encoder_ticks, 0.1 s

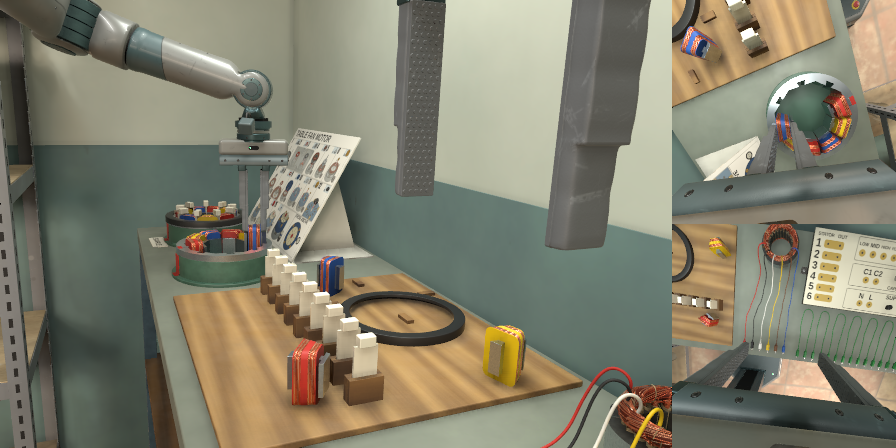R joints 80 51 -78 130 -92 97 -102, 467 -233 286, 0 0 -100, 0 -100 0, 128. L joints 57 72 -76 90 79 -72 -85, 531 568 97, 0 0 -100, -97 23 0, 24. Torso joints 832. Base. Camera 286 -477 331, 36 91 -21, 93 -37 3
2964,2634,1157,3525,1002,3150,884,128,2695,2863,1185,3068,2952,1226,1084,24,832,0,0,2048

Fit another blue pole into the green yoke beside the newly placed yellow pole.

2964,2634,1157,3526,1002,3149,884,128,2677,2851,1181,3051,2944,1249,1083,0,833,0,0,2048
